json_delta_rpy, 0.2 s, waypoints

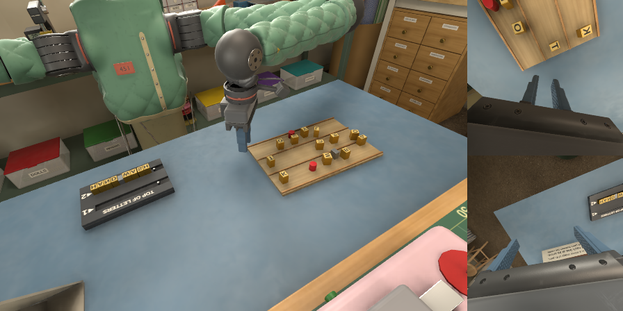R 632 -408 274, 0 0 -100, 0 100 0, 110. L 685 199 70, 0 0 -100, 81 -59 0, 26. Camera 1119 37 442, -72 22 -66, 36 93 -8

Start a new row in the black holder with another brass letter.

{"right": {"position": {"x": 0.0, "y": -0.2, "z": -0.3}}, "left": {"position": {"x": 15.3, "y": 56.1, "z": -0.2}, "rotation": {"roll": 0.0, "pitch": 0.1, "yaw": -10.0}}}
